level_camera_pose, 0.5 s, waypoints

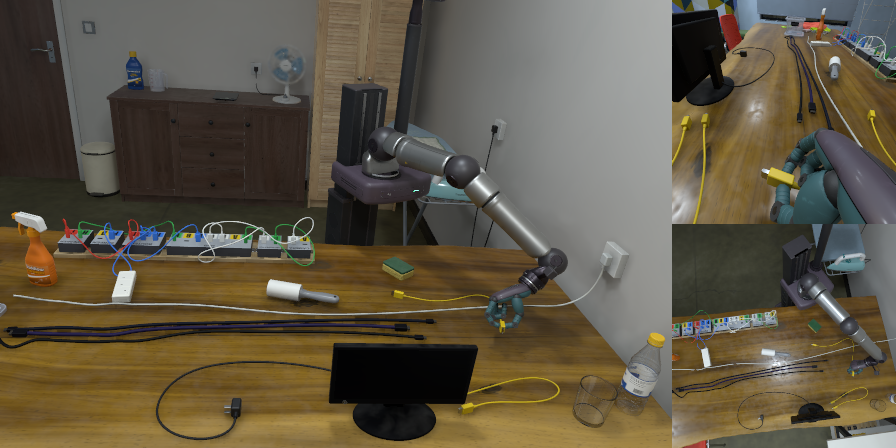R 510 826 1122, -11 85 -51, -98 0 21, 1, tips 17 35 106, 19 57 109, 7 45 64, -10 42 57, -22 41 52. Base. Camera 1647, 3 43 90, 100 -7 0
R627706530489585449402500521001t500500500i500500500m500500500r500500500l500500500 B500500500

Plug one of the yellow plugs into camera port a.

R613671543480586454408500540000t503523486i504478484m500501499r500501499
